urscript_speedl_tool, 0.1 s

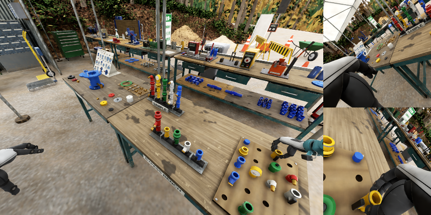R 617 575 350, 0 100 0, -6 0 100, 25, tips 15 26 124, 24 66 126, 7 67 125. L -431 391 181, -1 97 26, 3 26 -97, 96, tips 15 12 123, 21 -106 124, 4 -106 125. Base. Head -8 38. Camera 620, 0 61 79, 100 0 0

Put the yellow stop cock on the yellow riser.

speedl(in_tool([0.012, 0.000, -0.084, 0.00, 0.00, 0.00]), a=5) # right
rq_move(227) # right
set_thumb([0.000, 0.000, 0.000]) # right
set_index([0.000, 0.000, 0.000]) # right
set_middle([-0.009, -0.006, 0.000]) # right
speedl(in_tool([0.000, 0.000, 0.000, 0.00, 0.00, 0.00]), a=5) # left
rq_move(0) # left
set_thumb([0.000, 0.000, 0.000]) # left
set_index([0.000, 0.000, 0.000]) # left
set_middle([0.000, 0.000, 0.000]) # left
set_base([0.000, 0.000, 0.00])
set_head([0.00, 0.00])
